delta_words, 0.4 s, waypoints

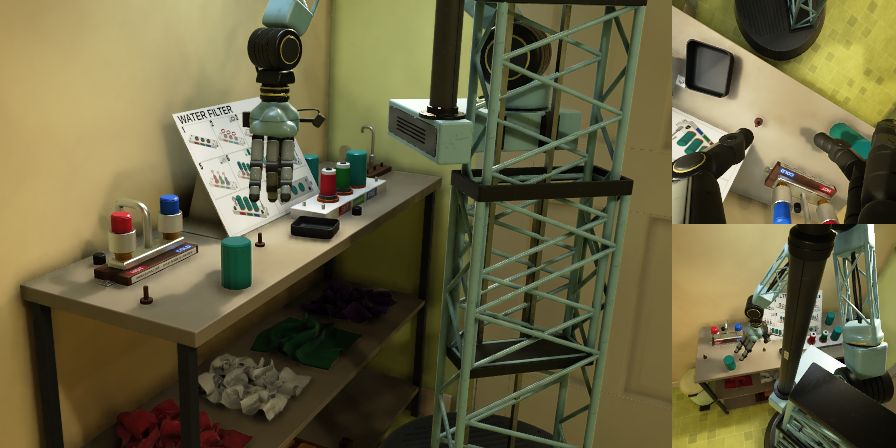R -117 393 1492, 0 100 -3, 0 -3 -100, 81, tips 0 -53 175, 30 120 161, 0 51 178, -30 116 164. Camera 1400, 1 30 95, 100 -3 0

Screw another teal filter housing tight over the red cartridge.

R left 42 down 6 near 118 ccw 27 open 1t500500500i500502498m500500500r500505495
